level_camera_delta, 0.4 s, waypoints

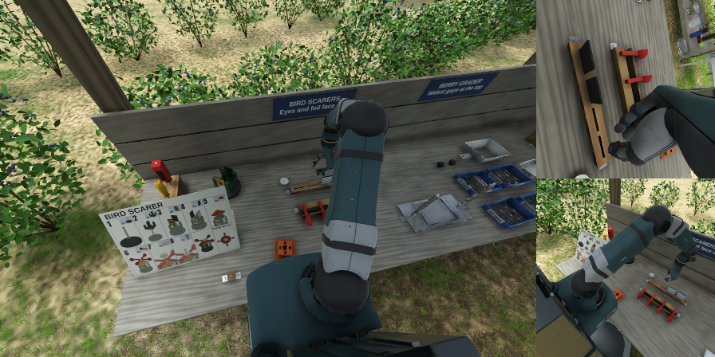R 229 702 589, -48 86 14, 54 42 -73, 14, tips 15 28 124, 21 57 126, 4 57 125. Base. Camera 852, 0 80 60, 100 0 0

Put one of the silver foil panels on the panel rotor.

R572538499481554486501t500500500i500500500m500500500
